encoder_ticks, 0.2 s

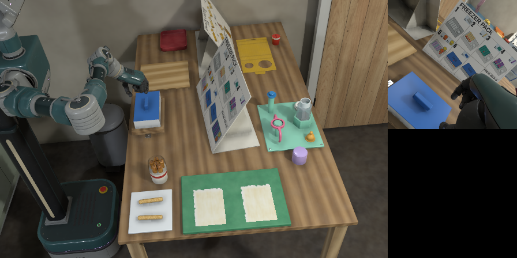R joints 101 35 -97 128 59 -81 89, 454 9 979, 0 2 -100, 99 16 0, 29, tips 15 16 124, 15 78 125, 6 43 74, -10 40 66, -22 39 59. Torso joints 653. Base. Camera 685 -1245 1995, -2 71 -71, 99 -6 -8
3192,2444,950,3510,2720,1128,3063,29,15,16,124,15,78,125,6,43,74,-10,40,66,-22,39,59,653,0,0,2048

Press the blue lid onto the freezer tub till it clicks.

done
